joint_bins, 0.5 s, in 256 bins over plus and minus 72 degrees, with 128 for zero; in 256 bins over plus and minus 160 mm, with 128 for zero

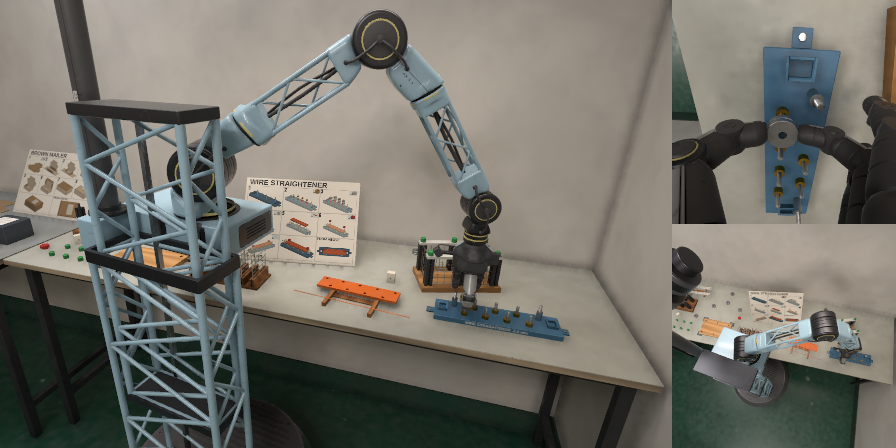R joints 66 49 1 99 -1 31 -73, 341 -628 61, 0 -1 -100, 99 13 0, 28, tips 0 -28 157, 30 95 176, 0 23 160, -30 103 173. Torso joints 576. Base. Camera -694 -687 653, 85 38 -36, 41 -91 2

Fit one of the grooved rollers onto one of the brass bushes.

128 133 128 127 128 124 128 22 128 128 128 128 128 128 128 128 128 128 128 128 128 128 128 128
